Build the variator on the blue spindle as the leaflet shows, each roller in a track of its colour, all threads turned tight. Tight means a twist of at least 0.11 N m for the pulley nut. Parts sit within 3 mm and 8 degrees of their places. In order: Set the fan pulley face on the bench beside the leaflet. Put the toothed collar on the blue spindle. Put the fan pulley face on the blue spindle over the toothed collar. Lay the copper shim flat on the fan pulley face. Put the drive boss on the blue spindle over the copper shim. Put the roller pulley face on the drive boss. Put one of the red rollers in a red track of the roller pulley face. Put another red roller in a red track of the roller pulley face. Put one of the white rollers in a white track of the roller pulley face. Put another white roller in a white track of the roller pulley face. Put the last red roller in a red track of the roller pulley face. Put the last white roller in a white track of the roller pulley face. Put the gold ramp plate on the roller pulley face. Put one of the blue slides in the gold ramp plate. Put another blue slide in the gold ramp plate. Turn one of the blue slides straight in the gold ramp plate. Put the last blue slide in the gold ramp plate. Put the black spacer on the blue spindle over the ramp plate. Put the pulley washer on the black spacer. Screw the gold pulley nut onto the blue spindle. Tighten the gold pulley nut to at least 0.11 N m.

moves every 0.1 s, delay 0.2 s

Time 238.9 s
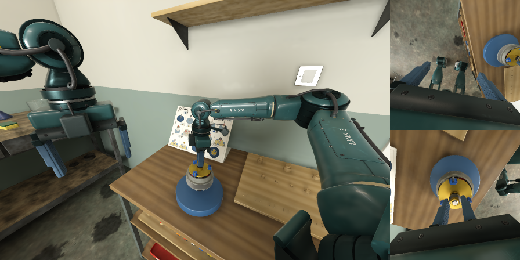C524 R505583356500600501516501401027e577521332 L448546309500600501586499552110e403504249 E470525

R500500500500480500500
R499501500500457501500
R499501501501443501500
R499500501501439501500e500504501
R500500500501438500500
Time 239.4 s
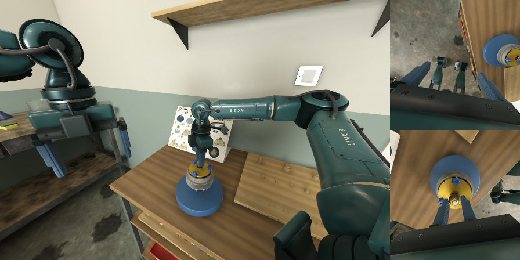C524 R505583356500600500544500410027e577522332 L448545309500600501586499552110e403504249 E470525

R500500500502438500500
R500500500502439501500e501504501
R500500499501439501500
R500499500501439500500
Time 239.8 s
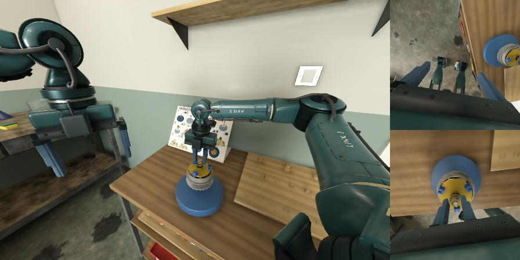C524 R505583357500600500597500476027e577524332 L448545309500600501586499552110e403504249 E470525

R500500500501439500500
R500500500501438500500e499502501
R500500500501438501500
R500500500501439501500
